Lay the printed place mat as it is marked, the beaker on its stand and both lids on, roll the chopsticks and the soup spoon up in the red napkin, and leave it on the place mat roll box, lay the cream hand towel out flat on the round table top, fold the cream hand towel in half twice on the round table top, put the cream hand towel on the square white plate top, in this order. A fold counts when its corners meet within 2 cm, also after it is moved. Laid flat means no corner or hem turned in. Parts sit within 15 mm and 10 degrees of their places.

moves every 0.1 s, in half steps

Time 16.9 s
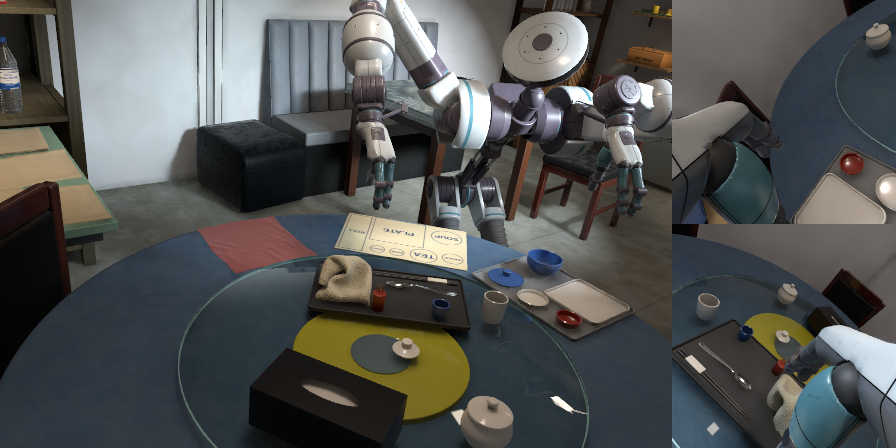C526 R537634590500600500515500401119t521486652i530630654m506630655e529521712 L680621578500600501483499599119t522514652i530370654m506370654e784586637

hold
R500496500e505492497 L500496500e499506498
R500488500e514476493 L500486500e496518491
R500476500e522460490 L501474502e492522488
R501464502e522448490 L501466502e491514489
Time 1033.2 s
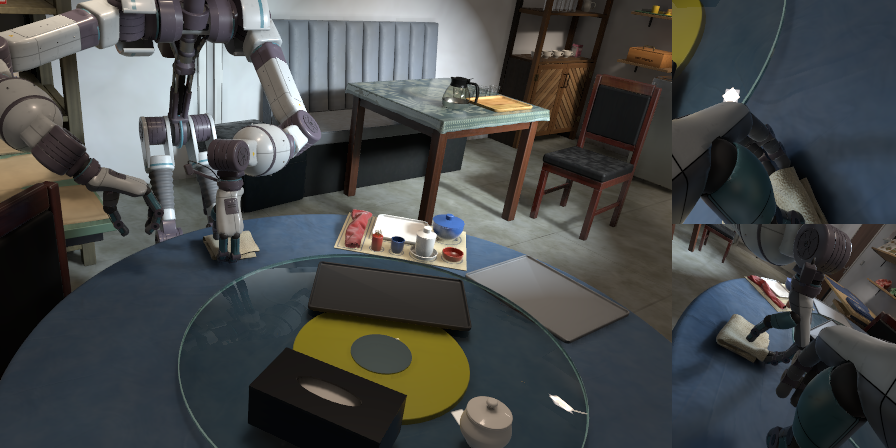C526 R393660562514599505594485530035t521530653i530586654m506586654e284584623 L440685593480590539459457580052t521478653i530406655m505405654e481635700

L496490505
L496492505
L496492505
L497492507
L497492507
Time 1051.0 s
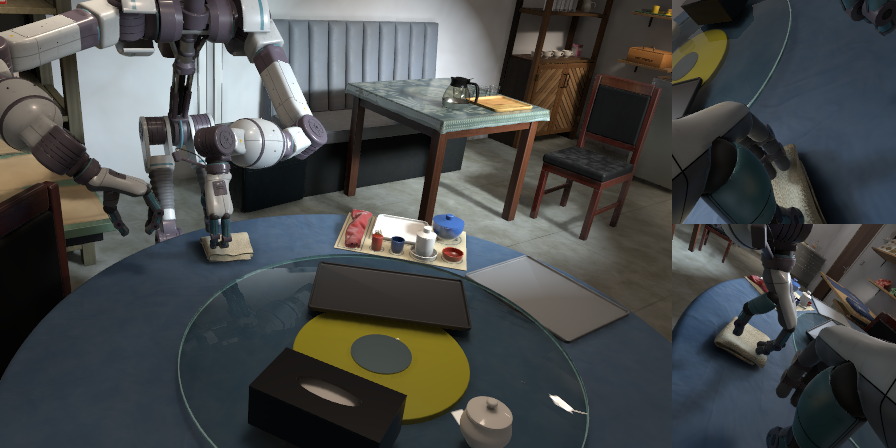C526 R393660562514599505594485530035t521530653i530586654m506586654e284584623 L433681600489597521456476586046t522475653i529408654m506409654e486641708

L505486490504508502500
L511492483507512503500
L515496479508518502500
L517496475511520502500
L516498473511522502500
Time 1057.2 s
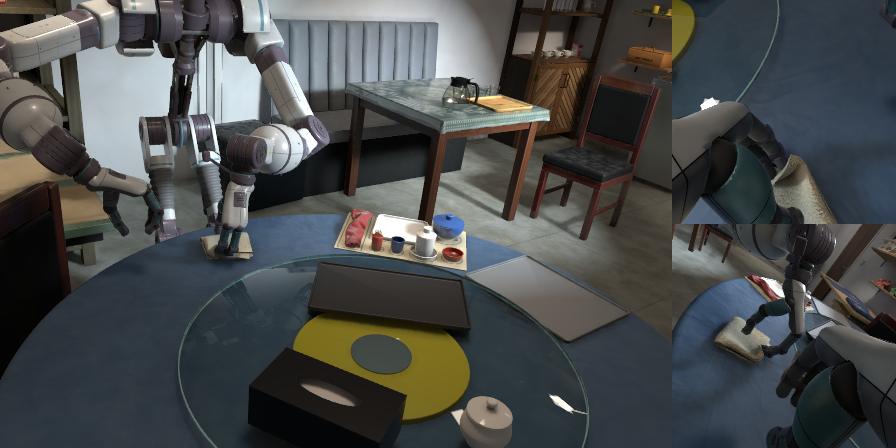C526 R393660562514599505594485530035t521530653i530586654m506586654e284584623 L439683598467589531471459586046t522475653i529408654m506409654e488642711

L507500507500500500500
L508500509
L510502508
L512502507
L512502507
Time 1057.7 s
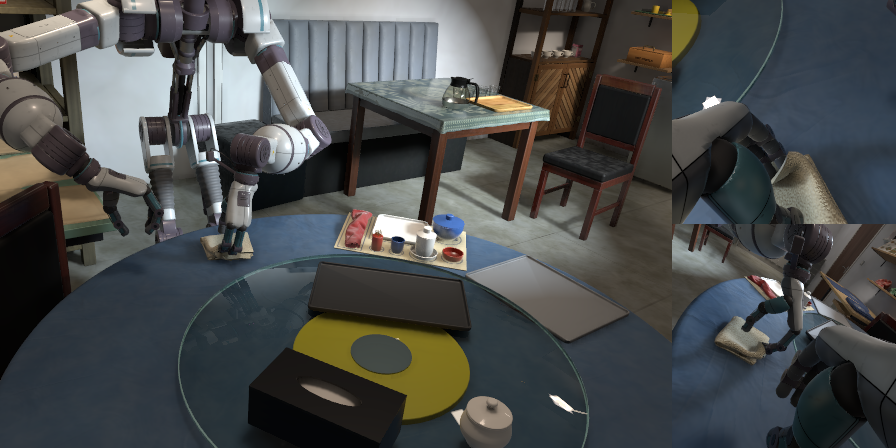C526 R393660562514599505594485530035t521530653i530586654m506586654e284584623 L441683600467589531471459586046t522475653i529408654m506409654e490642713

L510500505
L510500505m500499500
L510500505
L512500507
L512500507
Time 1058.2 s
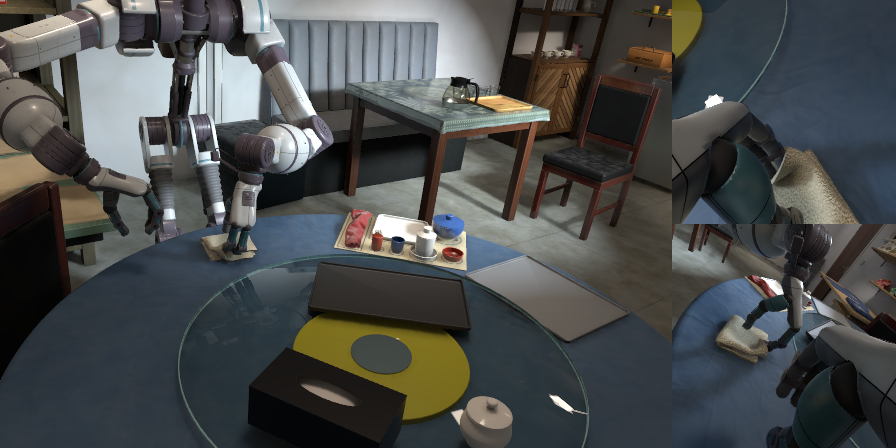C526 R393660562514599505594485530035t521530653i530586654m506586654e284584623 L443683602467589531471459586046t522475653i529408654m506408654e492643715

L510500505
L509502503
L507500503e509494503
L504500502m500500501
hold
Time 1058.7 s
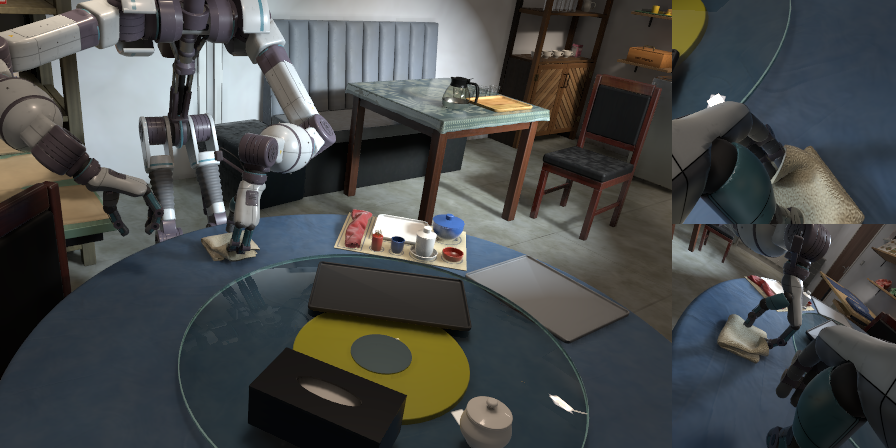C526 R393660562514599505594485530035t521530653i530586654m506586654e284584623 L445683603467589531471459586046t522475653i529408654m506408654e494642716

hold
hold
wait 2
L501502497t500498500i500502500m500503499
L501502494i500500501m500502499
L501502494t500494499i500502500m500503499
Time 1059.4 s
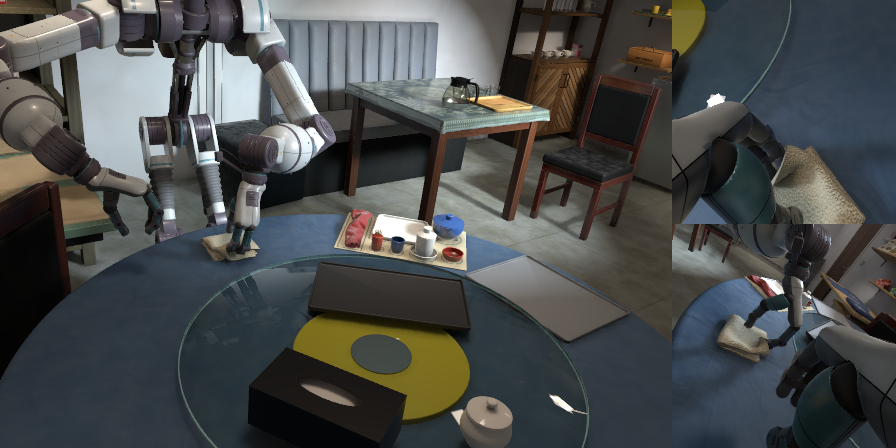C526 R393660562514599505594485530035t521530653i530586654m506586654e284584623 L446683602467589531471459586043t522474653i529409654m506410654e493642716

L501502494t500498500m500503500
L502504496t500497500i500505500m500504500
L502504496t500498501i500505501m500504501
L504504495t500497500m500504500
L503504493t500497500i500505500m500505500
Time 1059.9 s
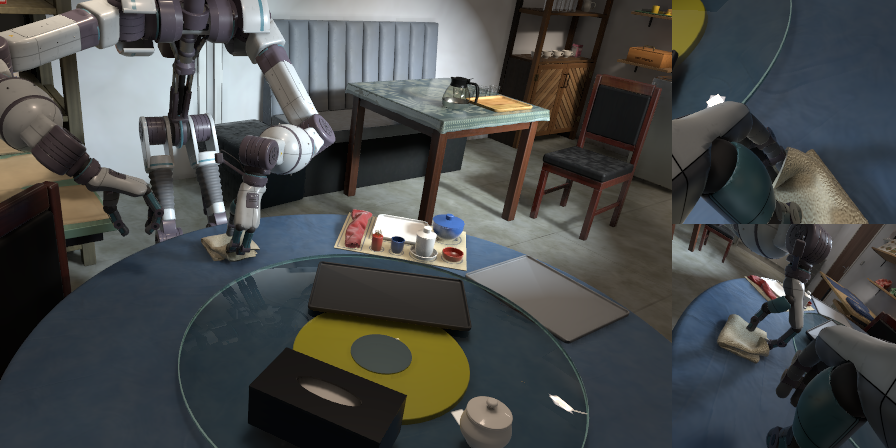C526 R393660562514599505594485530035t521530653i530586654m506586654e284584623 L446684601467589531471459586033t522469653i529414655m506416655e493641715

L501504494t499496500i501507500m500505500
L501504494i501507499m500505500
L502502496t500496500i500506500m500505500
L502502496t500496500i500505500m500505500
L502504496t500496500i500504500m500504500
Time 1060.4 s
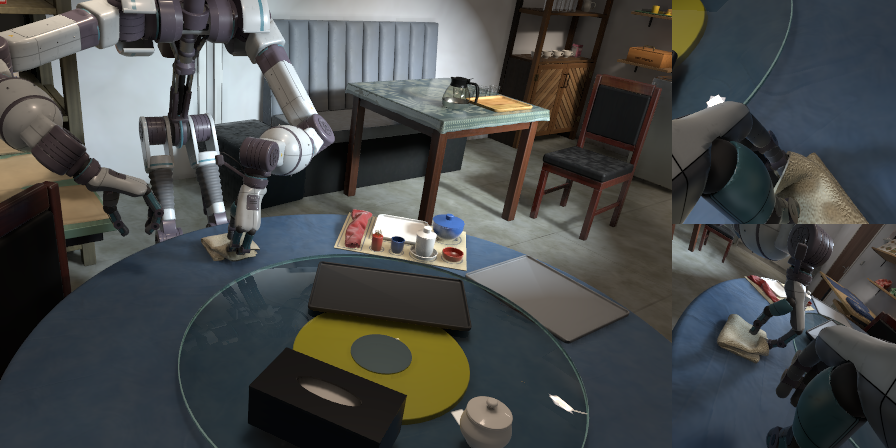C526 R393660562514599505594485530035t521530653i530586654m506586654e284584623 L447684600467589531471459586019t521464653i530424655m506424654e492641714

L501504494t500496500i500505500m500505500
L501504494t500496500i500504500
L501502494t500496500i500505500m500505500
L501502494t500495500i500506500m500505500
L501502494t500495500i500506500m500505500
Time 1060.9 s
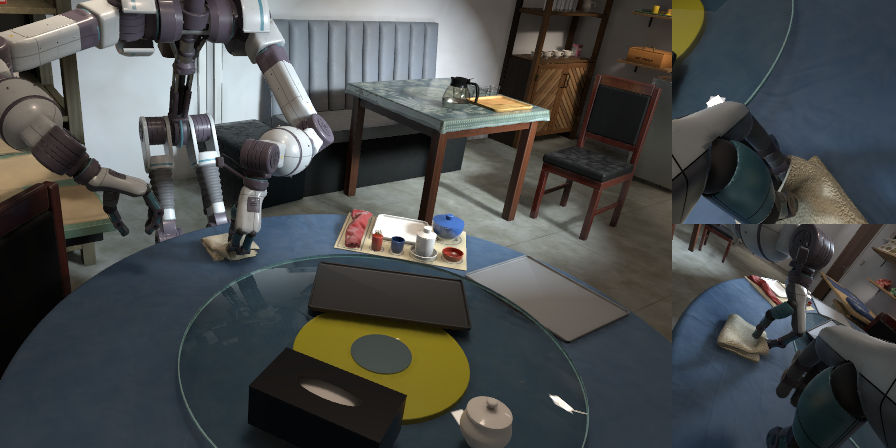C526 R393660562514599505594485530035t521530653i530586654m506586654e284584623 L447685598467589531471459586008t522458653i530430655m506430655e492641713

Lt500495500i500507500m500505500
Lt500495500i500507499m500505500
Lt500494500m500505500
Lt500495498m500501499
Lt500488496i499510496m500504498
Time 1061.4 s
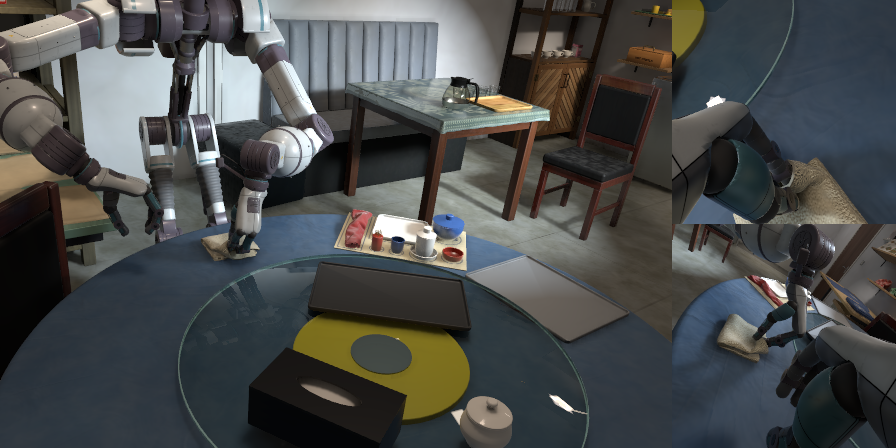C526 R393660562514599505594485530035t521530653i530586654m506586654e284584623 L447686598467589531471459586000t522456654i530435656m506436655e491641713

Lt501482494i499513495m500506497
Lt501480494i499514495
hold
hold
hold
L499500498502500499500
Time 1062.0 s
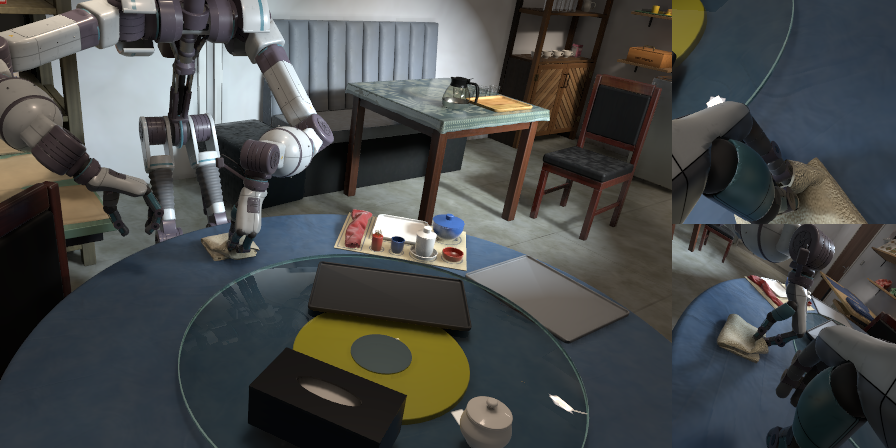C526 R393660562514599505594485530035t521530653i530586654m506586654e284584623 L447686598467589531471459586000t522456654i531436655m506439654e491641713

L497500495503500498500
L495498492506498494500
L493498490507498493500
L492496488507498493500
L492498488507500493500
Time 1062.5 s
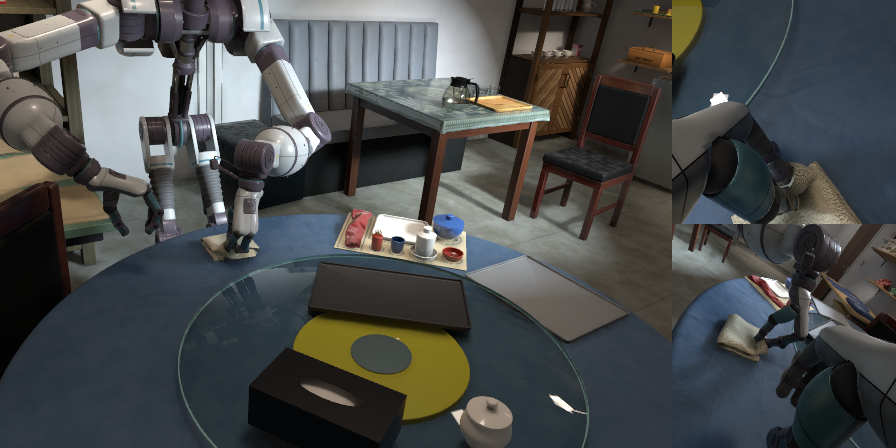C526 R393660562514599505594485530035t521530653i530586654m506586654e284584623 L446685596470589535468456584000t522456654i531436655m506439654e489638708

L492498488507500493500
L492498488507498493500
L493498490507498493500
L492498491507500493500
L493498490506500494500
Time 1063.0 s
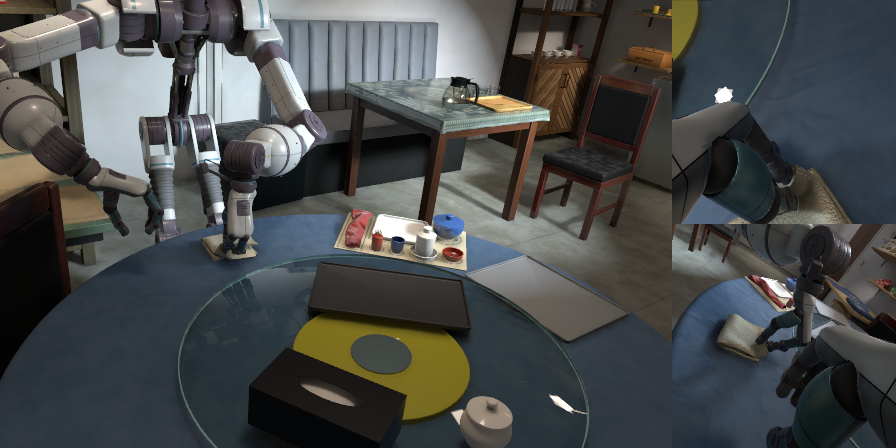C526 R393660562514599505594485530035t521530653i530586654m506586654e284584623 L445685593475588540464453581000t522456654i531436655m506439654e485635702

L492498491
L493500493
L494502494
L493502493
L493502493
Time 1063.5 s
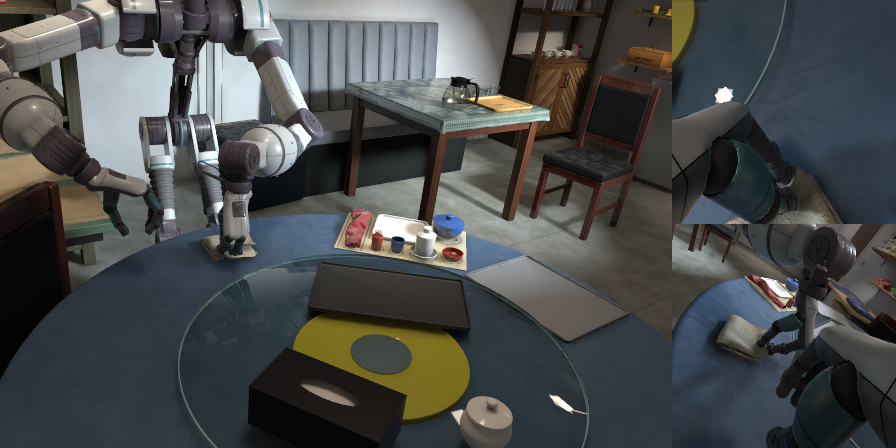C526 R393660562514599505594485530035t521530653i530586654m506586654e284584623 L443685592476588542464452580000t522456654i531436655m506439654e482634699

L493500493
L493500493
L493500493
L494500494
L497500495
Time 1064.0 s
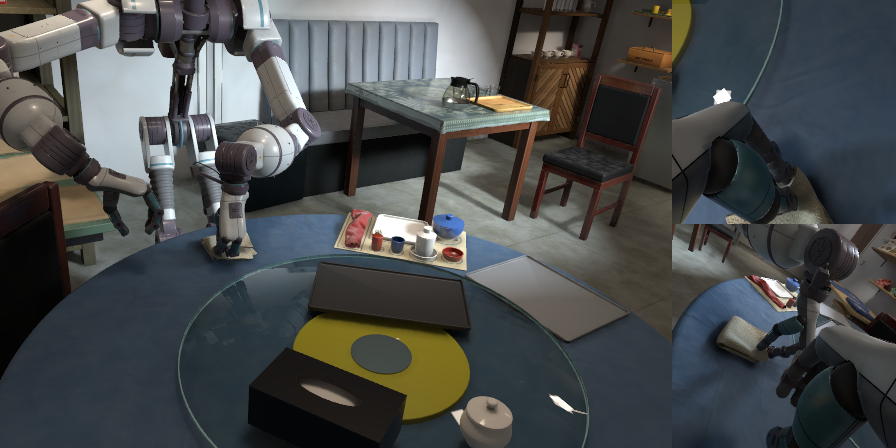C526 R393660562514599505594485530035t521530653i530586654m506586654e284584623 L441685590476588542464452580000t522456654i531436655m506439654e481633697

L498500497
hold
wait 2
L500498500
L499496503
L499492506499498498500
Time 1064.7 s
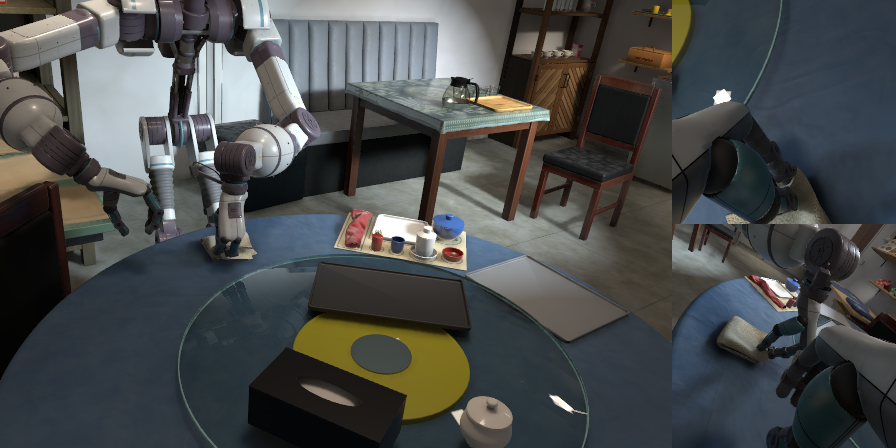C526 R393660562514599505594485530035t521530653i530586654m506586654e284584623 L441684589476588541464452580000t522456654i531436655m506439654e480633697

L498490508498498497500
L498486511498498497500
L499484513498498497500
L499482513497496495500
L496482512497496495500
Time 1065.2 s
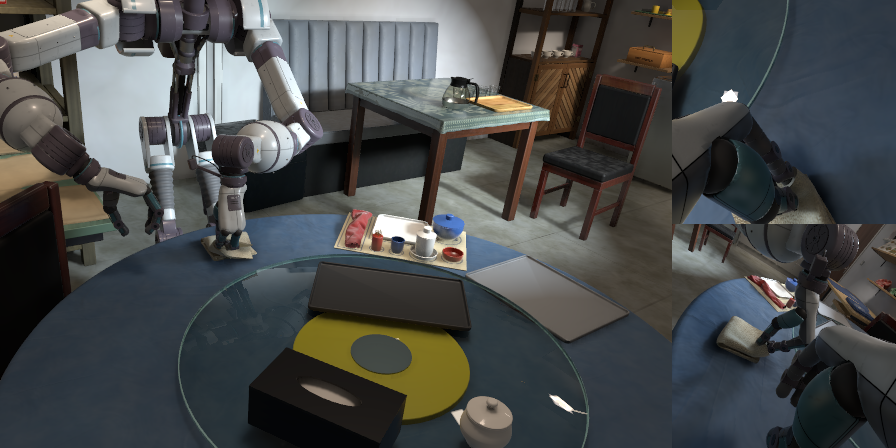C526 R393660562514599505594485530035t521530653i530586654m506586654e284584623 L440681592478590539460456580000t522456654i531436655m506439654e483634699

L496482512497498495500
L497484514497498495500
L498484516497498495500e515498509
L495484518495498496500
L493484519495498496500
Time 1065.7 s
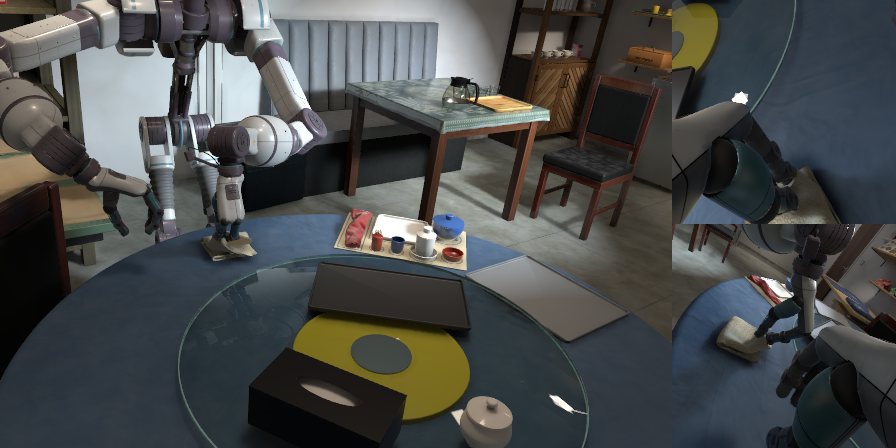C526 R393660562514599505594485530035t521530653i530586654m506586654e284584623 L440677595481592535457461581000t522456654i531436655m506439654e486634702

L491486520492500495500
L491486520491500494500
L490484521490500495500
L490484521490500495500
L490486521491500494500
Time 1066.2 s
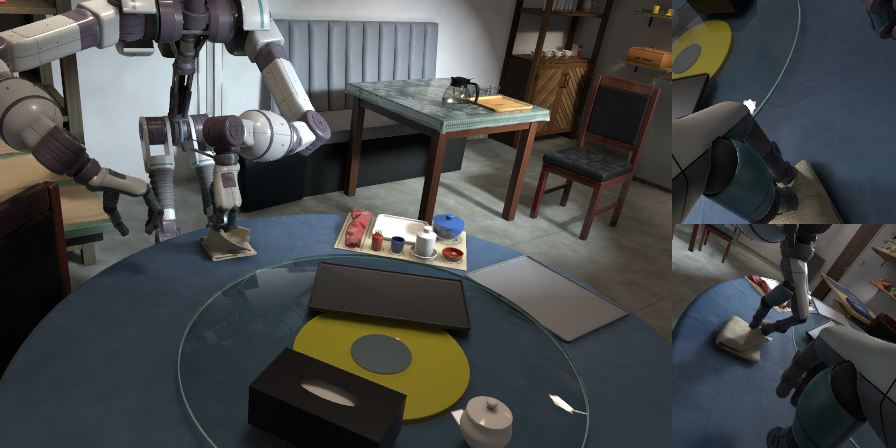C526 R393660562514599505594485530035t521530653i530586654m506586654e284584623 L437673600485595527455470584000t522455654i531436655m506439654e489637706

L490486521491500494500
L488486522491500497500
L491488523490500495500
L491490523488500493500
L489490524488500493500e514504515
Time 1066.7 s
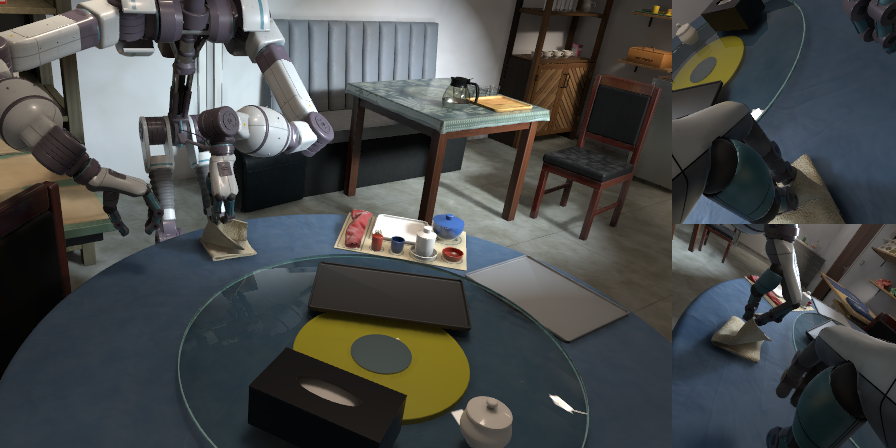C526 R393660562514599505594485530035t521530653i530586654m506586654e284584623 L435670606491598517453480586000t522455654i531435656m506439654e492639711

L486492523488500493500
L488494525487500492500
L488494525486500493500
L488494525486500493500
L488496525486500493500
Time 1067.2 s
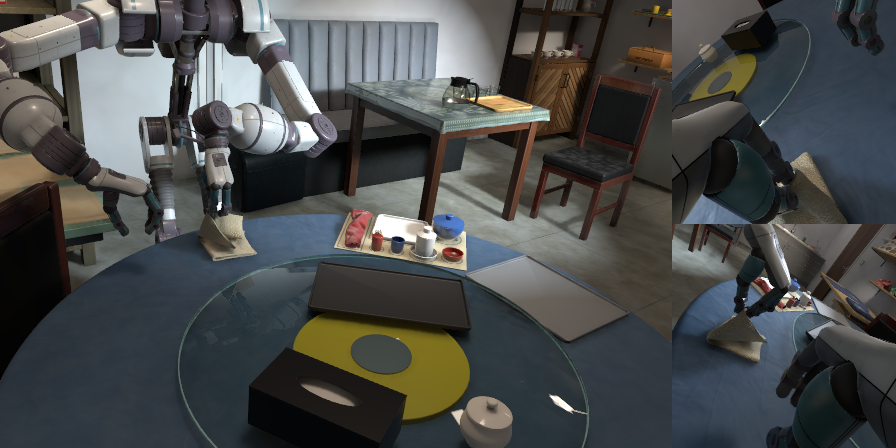C526 R393660562514599505594485530035t521530653i530586654m506586654e284584623 L432668611496600507452492588000t522455654i531435656m506439654e494641716

L488496525486500493500
L488496525486500493500
L486496523487500492500
L489498519490500492500e507502510
L493498512492500495500
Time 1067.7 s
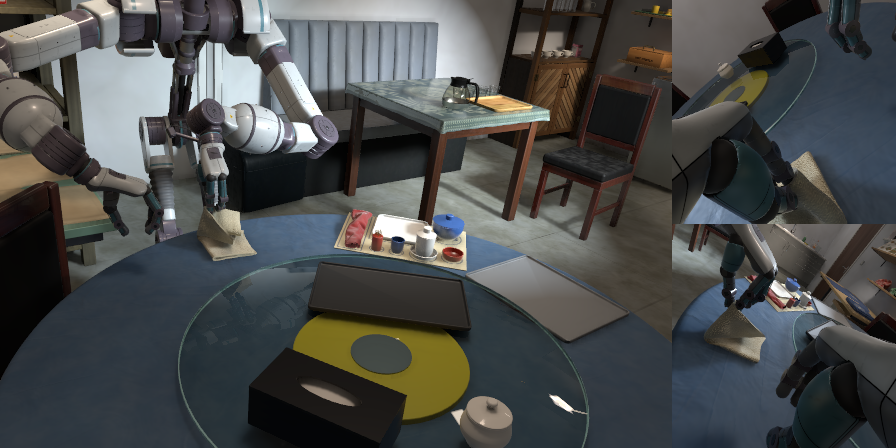C526 R393660563514599505594485530035t521530653i530586654m506586654e284584623 L429667617504600494452507588000t522455654i531435656m506439654e496643720

L497498507
hold
L499500503500500500500
hold
L500500500
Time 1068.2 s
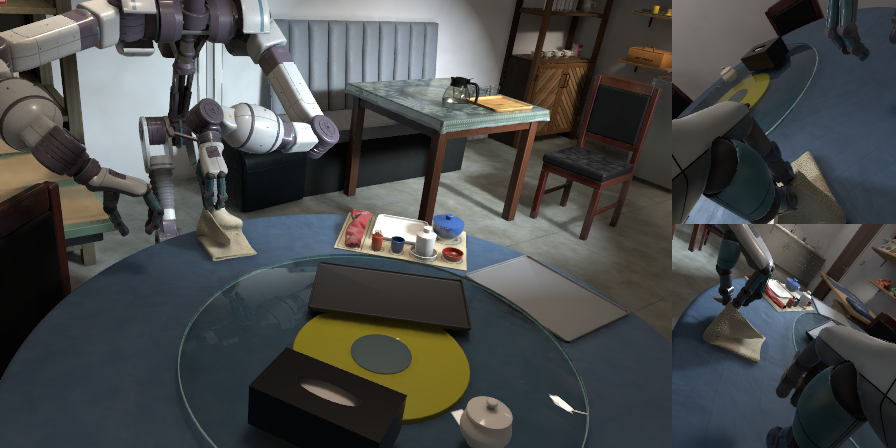C526 R393660562514599505594485530035t521530653i530586654m506586654e284584623 L429667618505600492452509587000t522455654i531435656m506439654e496644721

R500500500
hold
hold
hold
hold
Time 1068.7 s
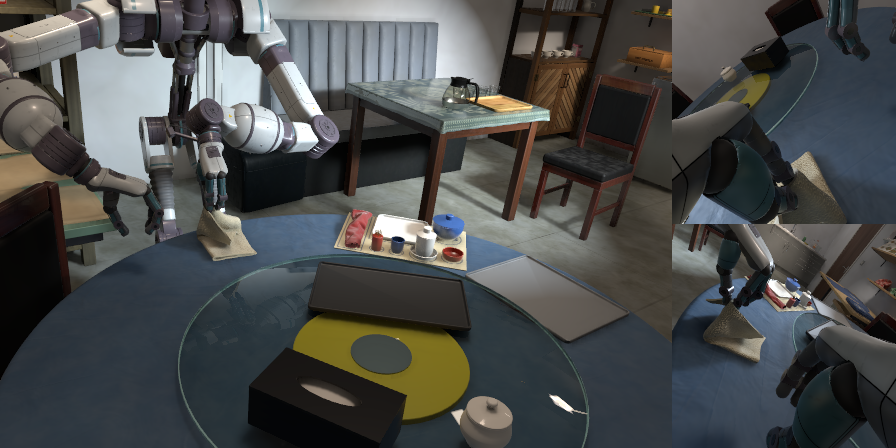C526 R393660562514599505594485530035t521530653i530586654m506586654e284584623 L429667618505600492452509587000t522455654i531435656m506439654e496644721

hold
hold
hold
hold
hold
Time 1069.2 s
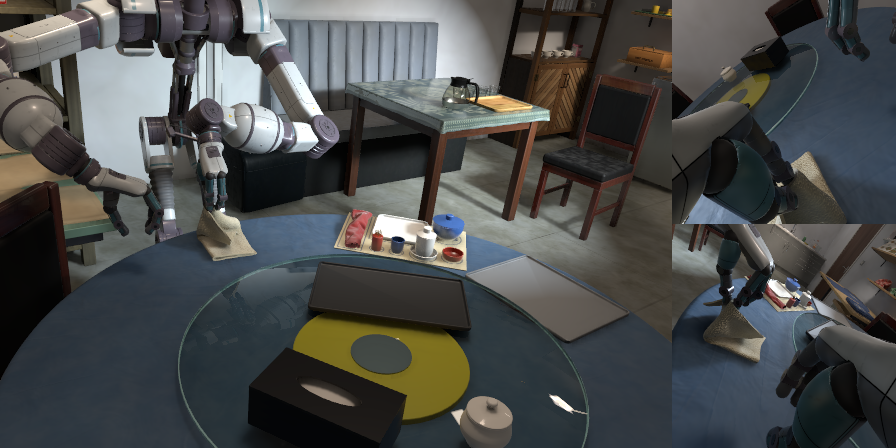C526 R393660562514599505594485530035t521530653i530586654m506586654e284584623 L429667618505600492452509587000t522455654i531435656m506439654e496644721

hold
hold
hold
hold
hold
hold
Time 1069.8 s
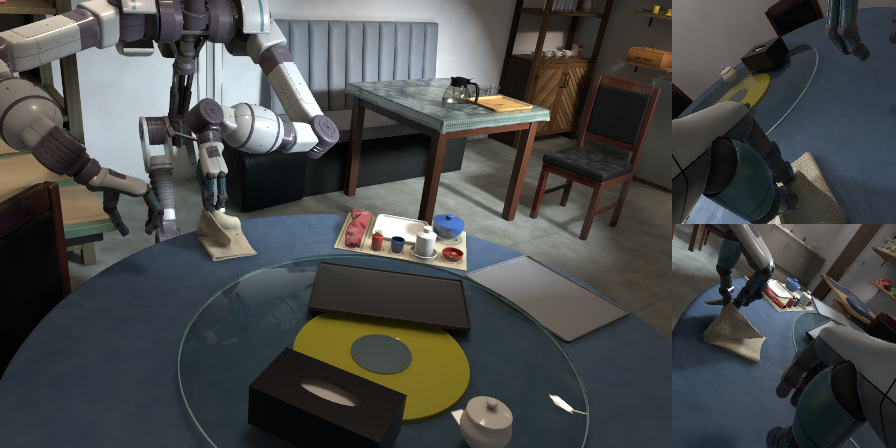C526 R393660562514599505594485530035t521530653i530586654m506586654e284584623 L429667618505600492452509587000t522455654i531435656m506439654e496644721

hold
hold
hold
hold
hold
L500500500499500498500
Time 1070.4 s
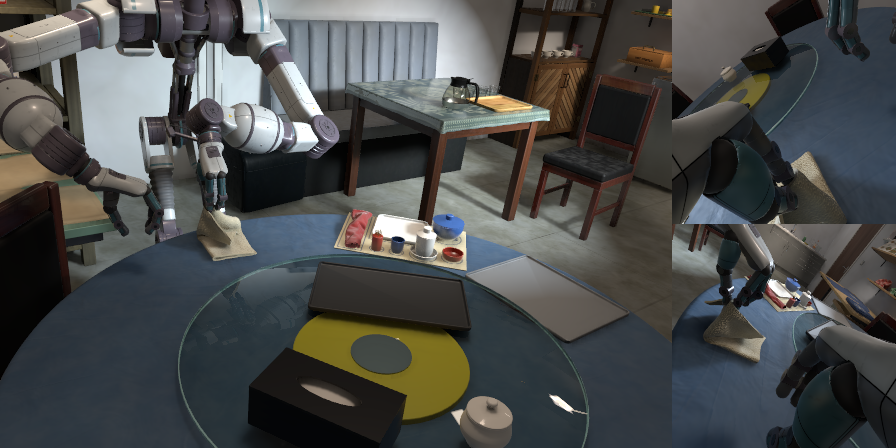C526 R393660562514599505594485530035t521530653i530586654m506586654e284584623 L429667618505600492452509587000t522455654i531435656m506439654e496644721

L498500504497500499500
L497500507496500498500
L495500510492500495500
L491500515488500493500
L488502522486500493500
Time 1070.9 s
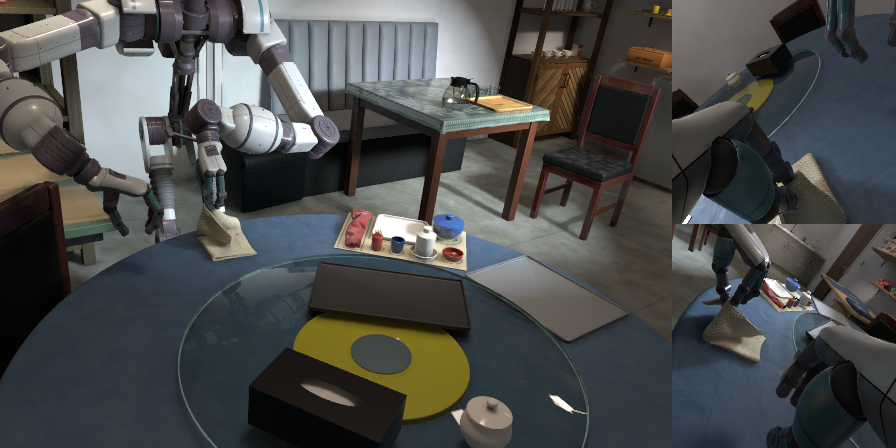C526 R393660562514599505594485530035t521530653i530586654m506586654e284584623 L428667619508599487453515587000t522455654i531435656m506439654e497645722

L488502525485500491500
L486504526485500491500
L488502525483500492500e504506514
L488502525483500492500
L488504525482500490500
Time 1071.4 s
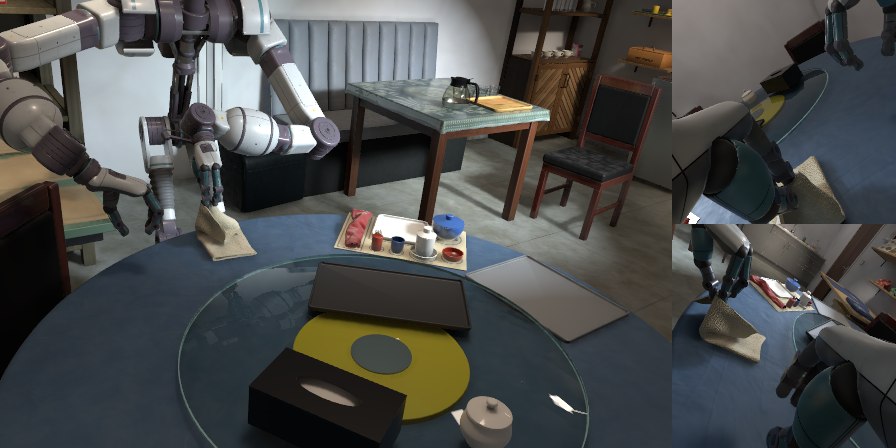C526 R393660562514599505594485530035t521530653i530586654m506586654e284584623 L425667625515595473454531583000t522455654i531435656m506439654e498647727

L486506523485500491500
L486508523485500491500
L488510522485500491500
L488512522485500491500e500508514
L490512521486500493500e499506513
